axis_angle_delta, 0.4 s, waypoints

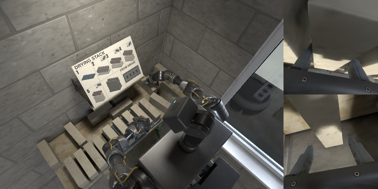R 692 -472 823, 63 -1 -78, 2 100 0, 70. L 480 -112 785, 62 0 -78, -1 100 0, 60. Base. Camera 29 297 2068, 38 -41 -83, -67 -74 5

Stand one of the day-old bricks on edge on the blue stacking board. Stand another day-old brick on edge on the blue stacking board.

right position: -0.1 0.1 0.1; rotation: -0.41 -0.91 0.07 0.1
left position: -0.2 0.0 -0.2; rotation: -0.41 -0.91 0.00 0.7; gripper: 7.5
base: 0.0 0.0 0.0
